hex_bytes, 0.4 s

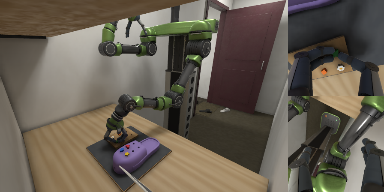R -56 -94 1102, 13 99 9, -95 9 31, 126, tips 0 -75 146, 12 74 147, -12 74 147. L -155 491 625, 0 100 0, -93 0 -36, 8, tips 0 13 129, 12 -12 131, -12 -12 131. Base. Camera 1364, 0 34 94, 100 1 0

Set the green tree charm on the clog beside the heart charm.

8008008008008008000008008008008008008008008008007FB80377A800800800F298008107F68008117F780080F7F8800800800
